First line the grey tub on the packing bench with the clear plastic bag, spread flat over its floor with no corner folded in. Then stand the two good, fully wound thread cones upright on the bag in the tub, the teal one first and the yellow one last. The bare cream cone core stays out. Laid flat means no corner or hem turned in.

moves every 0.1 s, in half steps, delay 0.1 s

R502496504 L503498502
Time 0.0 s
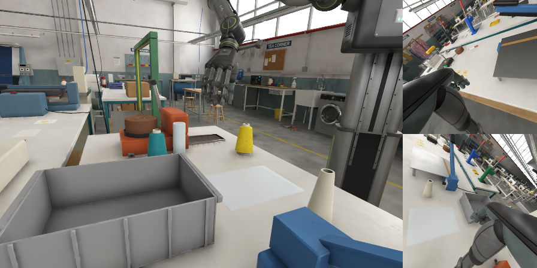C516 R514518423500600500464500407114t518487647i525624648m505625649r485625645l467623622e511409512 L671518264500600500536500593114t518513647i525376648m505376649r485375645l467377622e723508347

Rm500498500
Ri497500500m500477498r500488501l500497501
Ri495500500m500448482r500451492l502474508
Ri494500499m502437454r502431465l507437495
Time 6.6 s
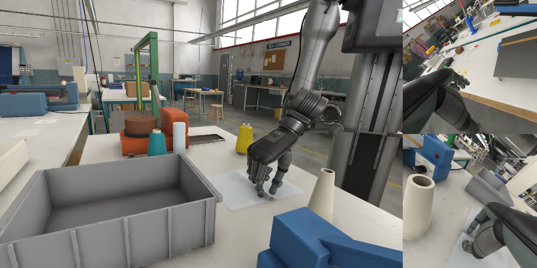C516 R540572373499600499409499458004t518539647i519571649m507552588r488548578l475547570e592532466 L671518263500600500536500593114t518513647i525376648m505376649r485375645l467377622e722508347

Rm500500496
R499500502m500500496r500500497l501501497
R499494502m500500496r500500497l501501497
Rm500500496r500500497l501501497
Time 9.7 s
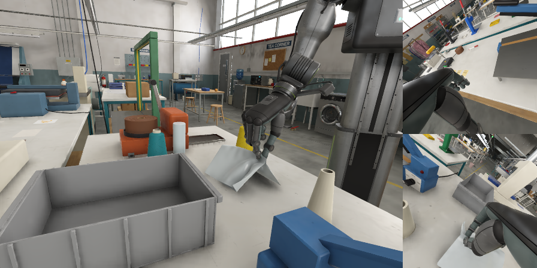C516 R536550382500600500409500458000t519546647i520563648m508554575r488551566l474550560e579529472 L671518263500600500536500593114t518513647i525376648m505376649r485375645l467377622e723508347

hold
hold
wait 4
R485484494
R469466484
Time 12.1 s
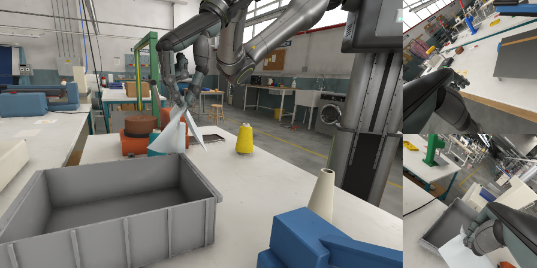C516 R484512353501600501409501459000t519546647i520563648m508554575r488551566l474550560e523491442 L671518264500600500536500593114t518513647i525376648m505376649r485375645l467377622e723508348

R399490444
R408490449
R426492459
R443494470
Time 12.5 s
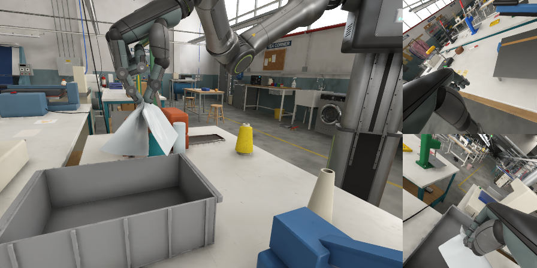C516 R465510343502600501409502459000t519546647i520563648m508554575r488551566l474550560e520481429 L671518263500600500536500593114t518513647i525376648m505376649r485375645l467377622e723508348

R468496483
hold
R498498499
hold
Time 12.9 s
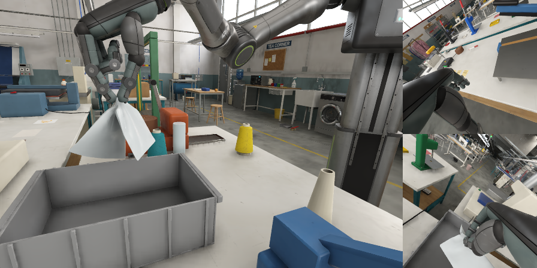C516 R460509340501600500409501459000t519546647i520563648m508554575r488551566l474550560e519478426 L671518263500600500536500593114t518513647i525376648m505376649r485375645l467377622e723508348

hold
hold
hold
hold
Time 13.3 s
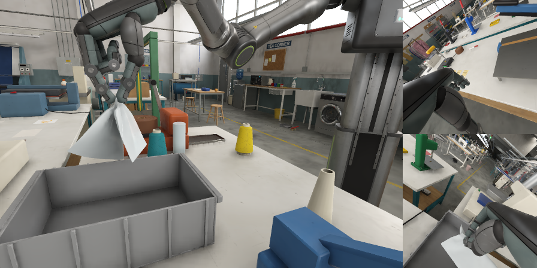C516 R459509339500600500409500459000t519546647i520563648m508554575r488551566l474550560e520479426 L671518263500600500536500593114t518513647i525376648m505376649r485375645l467377622e723508348

R506496502
hold
hold
R504496501
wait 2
R504522501
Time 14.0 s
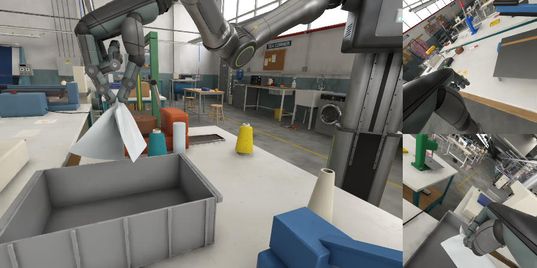C516 R460509339500600500409500459000t519546647i520563648m508554575r488551566l474550560e520479426 L671518264500600500536500593114t518513647i525376648m505376649r485375645l467377622e723508348

R504550501498502499500
R506580499496502499500
R506594499494502498500
R506600499494500498500
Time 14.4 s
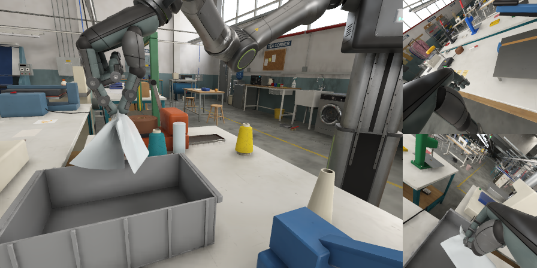C516 R460518339501600499409501460000t519546647i520563648m508554575r488551566l474550560e522483427 L671518264500600500536500593114t518513647i525376648m505376649r485375645l467377622e723508348

R506600499494500498500
R507592500494500498500
R507582498493500500500
R509572494493500500500
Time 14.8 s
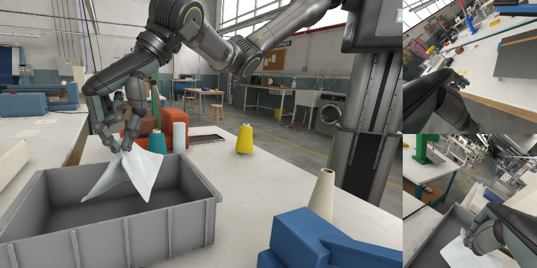C516 R460532339503600497409501460000t519546647i520563648m508554575r488551566l474550560e525487427 L671518264500600500536500593114t518513647i525376648m505376649r485375645l467377622e723508348

R509568492493500500500
R511566488494502498500
R511562486494502498500
R512556484494500498500
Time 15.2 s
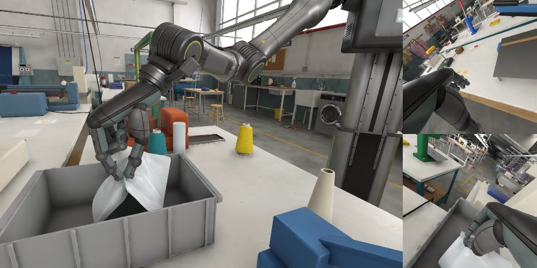C516 R461546336504600493408501460000t518546647i520563648m508554575r488551566l474550560e530491425 L671518264500600500536500593114t518513647i525376648m505376649r485375645l467377622e723508348

R511548486494500498500
R510532490
hold
R504502498499500502500
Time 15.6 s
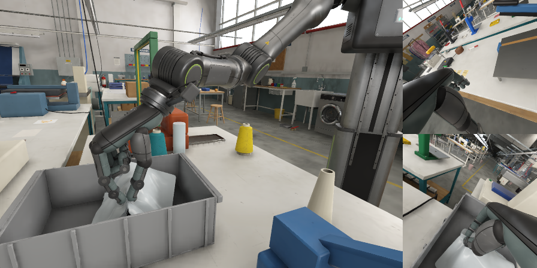C516 R463554334506599490408501460000t519546647i520563648m508554575r488551566l474550560e532492423 L671518263500600500536500593114t518513647i525376648m505376649r485375645l467377622e723508348

hold
hold
hold
R503496502
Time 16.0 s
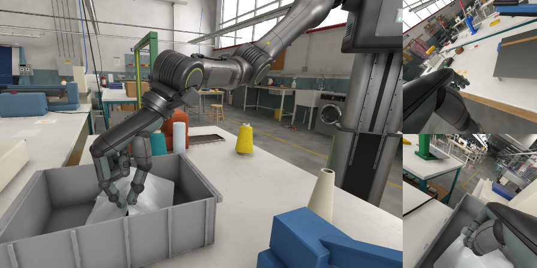C516 R463554334505599490408501460000t519546647i520563648m508554575r488551566l474550560e532492422 L671518264500600500536500593114t518513647i525376648m505376649r485375645l467377622e723508348

hold
hold
hold
hold
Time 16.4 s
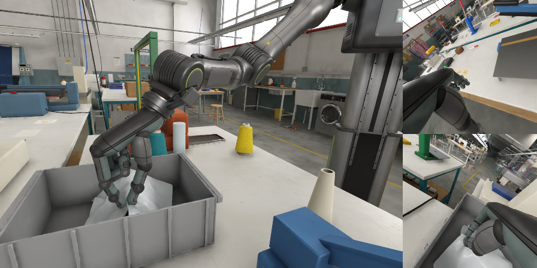C516 R463554334505599490408500460000t519546647i520563648m508554575r488551566l474550560e532492423 L671518264500600500536500593114t518513647i525376648m505376649r485375645l467377622e723508348

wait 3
R508506489500490500500
R511514478497480500500
R515524474497478500500
R514532478496484499500
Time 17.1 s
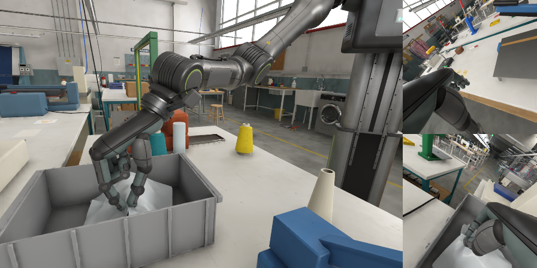C516 R463556331506599490411500454000t518546647i520563648m508554575r488551566l474550560e532491420 L671518264500600500536500593114t518513647i525376648m505376649r485375645l467377622e723508348

R511536486
R508536493498496499500
R506534499
R505532504
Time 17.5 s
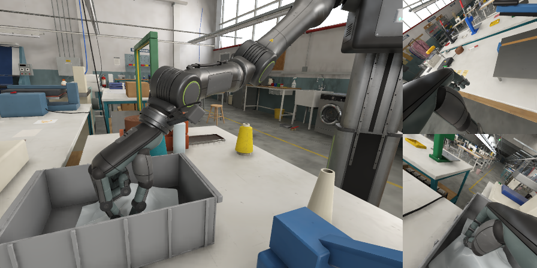C516 R465561329507599489414501449000t518546647i520563648m508554575r488551566l474550560e533491417 L671518263500600500536500593114t518513647i525376648m505376649r485375645l467377622e723508348

R504532505
R502528504499500502500
R502518504
hold
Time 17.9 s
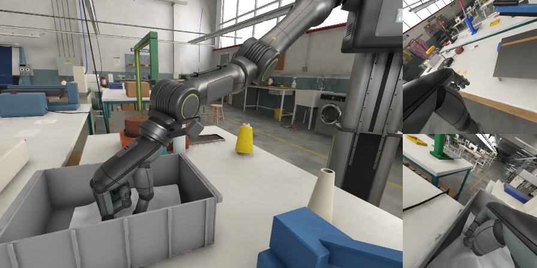C516 R465567329508599489414501449000t518546647i520563648m508554575r488551566l474550560e534489414 L671518264500600500536500593114t518513647i525376648m505376649r485375645l467377622e723508348

hold
R505496504
hold
hold
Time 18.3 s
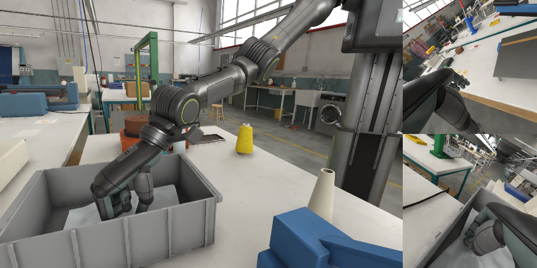C516 R464569329507599489414500449000t518546647i520563648m508554575r488551566l474550560e535489413 L671518264500600500536500593114t518513647i525376648m505376649r485375645l467377622e723508348

hold
hold
hold
hold
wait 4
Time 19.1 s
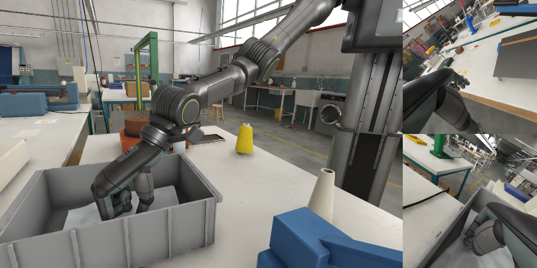C516 R465569329507599489414500449000t518546647i520563648m508554575r488551566l474550560e535489413 L671518264500600500536500593114t518513647i525376648m505376649r485375645l467377622e723508348

hold
Rt500506498r500500501
Rt500500499i500501500m500498504r500499502l500500503
Rt499491501i498510501m500496507r500497508l502496505
Rt500488501i498514501m500499511l501498506
Rl500499504
Rt500495501m500501505r500500502l500500502
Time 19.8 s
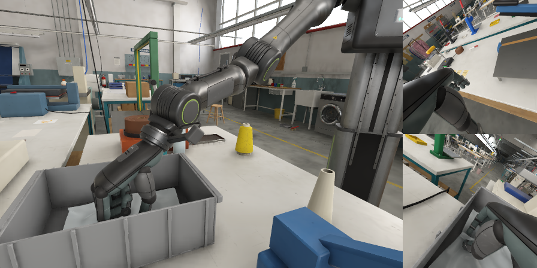C516 R464569329507599489414500449010t518536648i518576649m508552586r488548574l474547567e535489413 L671518264500600500536500593114t518513647i525376648m505376649r485375645l467377622e723508348

Rm499500503r500500502l500500502
Rr500500502
R503488502m500500501r500500502l500500502
R503468502r500500502
R504442505l501500502
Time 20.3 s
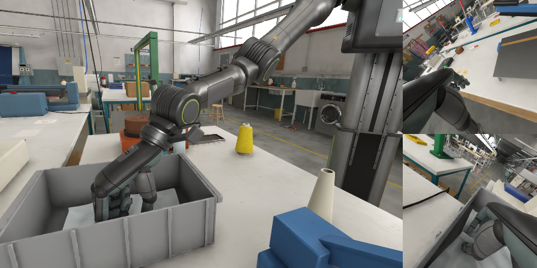C516 R464568329507599489414500449013t518534648i518577649m507552588r488548577l474547569e535490414 L671518263500600500536500593114t518513647i525376648m505376649r485375645l467377622e723508348

R501418508
R498402513l501500501
R494396521
R489392524
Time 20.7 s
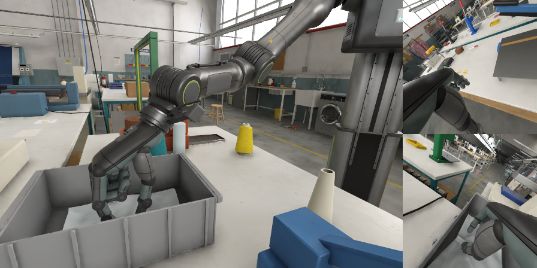C516 R464558330506599489414500449013t518534648i518578649m508552588r488548578l475547571e533491420 L671518264500600500536500593114t518513647i525376648m505376649r485375645l467377622e723508348

R490398527
R489408524
R492426521
R495446516
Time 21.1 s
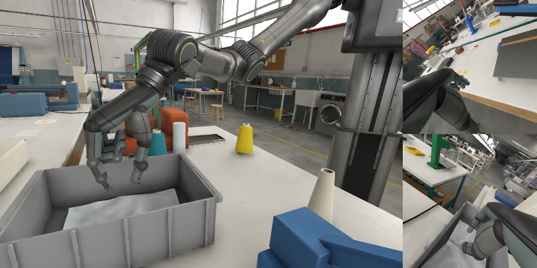C516 R462541334506599488414499449013t518534648i518578649m508552588r488548578l475547571e526489428 L671518264500600500536500593114t518513647i525376648m505376649r485375645l467377622e723508348

R497466510
hold
hold
hold
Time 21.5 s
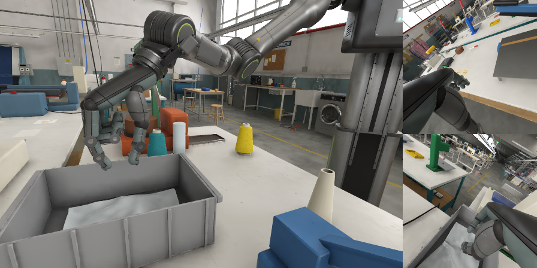C516 R461536335507599489414500449013t518534648i518578649m508552588r488548578l475547571e525488430 L671518264500600500536500593114t518513647i525376648m505376649r485375645l467377622e723508348

hold
hold
Rt500497501i500505502m499500503
Rt500484502i501515503m499501518
Rt500468501i504531502m498522545
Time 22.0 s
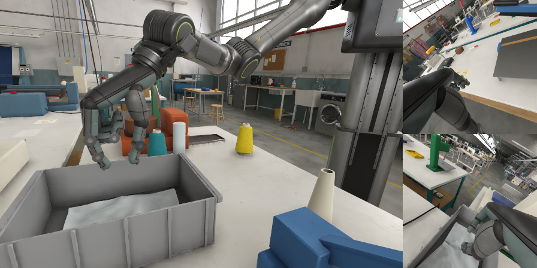C516 R461536335507599489414500449022t518528650i519585651m507551595r488548578l475547571e524487430 L671518264500600500536500593114t518513647i525376648m505376649r485375645l467377622e723508348

Rt500461498i508536498m499560553
Rt500471497i507527497m501563537
Rt500485497i506515497
Rm502520501
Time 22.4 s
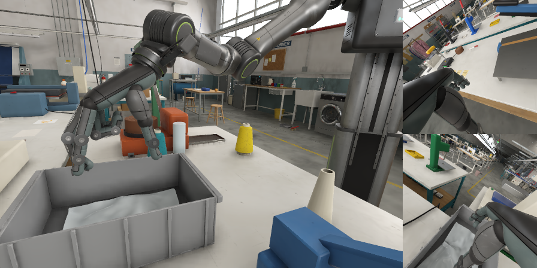C516 R461536335507599489414500449109t518490648i526621649m507612650r488548578l475547571e524487430 L671518264500600500536500593114t518513647i525376648m505376649r485375645l467377622e723508348

Rm501509499
R503496502t500503501i500499500m500501499
R502492521t500506501i500497500m500494499
R501488546t500509501i500494500m500491500
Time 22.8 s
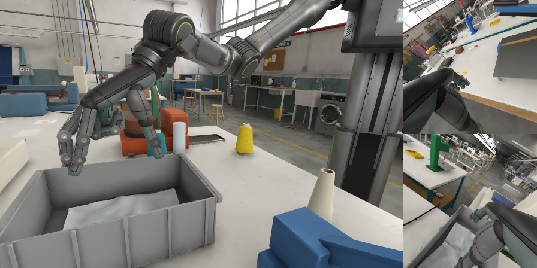C516 R461535336507599489414500449110t518491648i528619650m508620649r488548578l475547571e524488430 L671518263500600500536500593114t518513647i525376648m505376649r485375645l467377622e723508348

R500488580502504501500t500510500i500494499m500490500
R500492607504504501500t500510500i500493499m500490500
R499498624506506502500t500510500i500493499m500489500
R500500633506506502500t500504500i500491500m500495500
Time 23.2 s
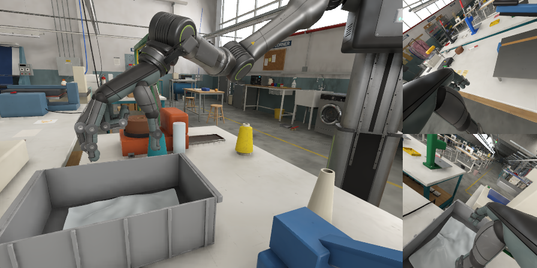C516 R460534348506599490413500451089t518503648i528611649m508608649r488548578l475547571e522489440 L671518264500600500536500593114t518513647i525376648m505376649r485375645l467377622e723508348

R501502636506506502500t500503500i500496500m500495500
R500504637506504502500t500503500i500496500
R498504639506504502500i500497500
R498504639506504502500t500499500i500501500
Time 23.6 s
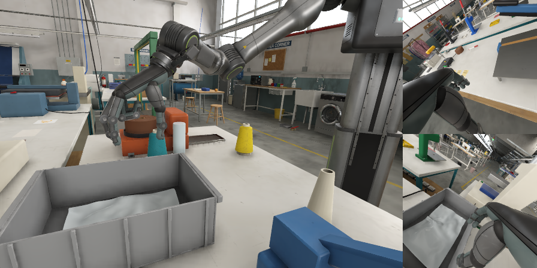C516 R459535373503600493411500454076t518508648i528603649m508602649r488548578l475547571e518488467 L671518264500600500536500593114t518513647i525376648m505376649r485375645l467377622e723508347

R498502639506506502500t500503500i500499500m500497500l500500499
R498502639506506502500t500501500m500500499l500499500
R500502637507506500500i500499500m500499500
R499502634507504500500t500499500m500502500
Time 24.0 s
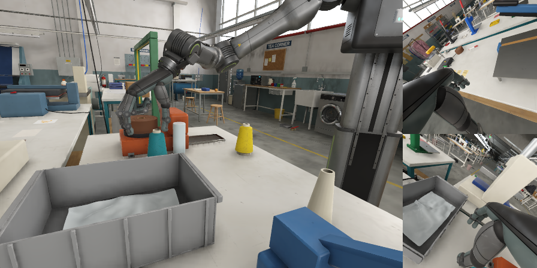C516 R459536392501600496410499456074t518509648i528603649m508601649r488548578l475546571e517482484 L671518264500600500536500593114t518513647i525376648m505376649r485375645l467377622e723508347

R499502624506504502500t500501500i500499500m500500501
R499500612506504502500t500505500i500497500m500498500r500500499l500501498
R500500590t500510499i500495500m500495499r500500496l501500497
R501498566t500499500i501500500m500501500r500500501l500500501
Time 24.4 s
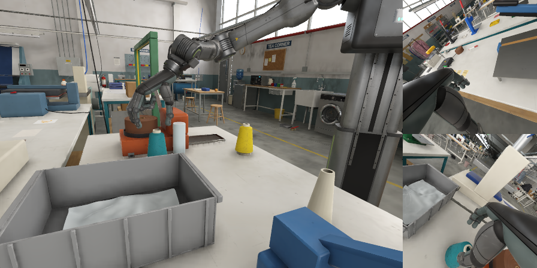C516 R458537414500600499409500459067t518514648i528600649m508599649r488548576l475547569e516469504 L671518264500600500536500593114t518513647i525376648m505376649r485375645l467377622e723508347

R502498541503502500500i500502500l500500502
hold
Ri500501500
hold
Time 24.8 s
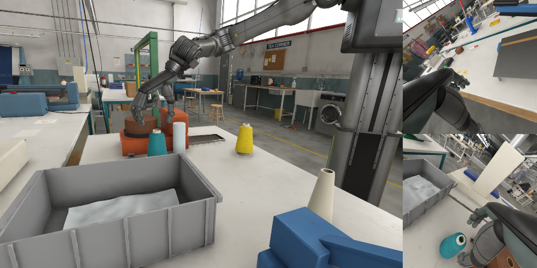C516 R458537419500600500409500459073t518510648i528601649m508601649r488548579l474546571e516465508 L671518263500600500536500593114t518513647i525376648m505376649r485375645l467377622e723508347

R503498502
hold
R504506501
R507530500499500502500
R511554498
R510574500
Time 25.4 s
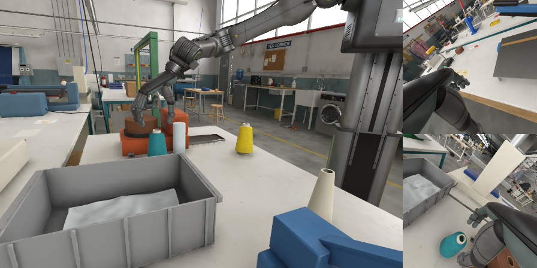C516 R458539419500600500409500459073t518510648i528602649m508601649r488548579l474546571e517467508 L671518264500600500536500593114t518513647i525376648m505376649r485375645l467377622e723508347

R507580500
R506574499
R503558500
R504534501
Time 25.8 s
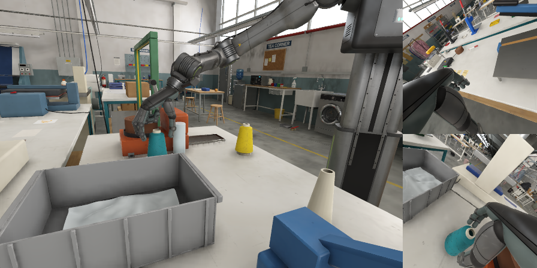C516 R459551418500600500409500459073t518510648i528602649m508601649r488548579l474546571e522478505 L671518264500600500536500593114t518513647i525376648m505376649r485375645l467377622e723508347

hold
hold
Rt500502500i500498500m500497500
R502498501t500504500i500495500m500495500
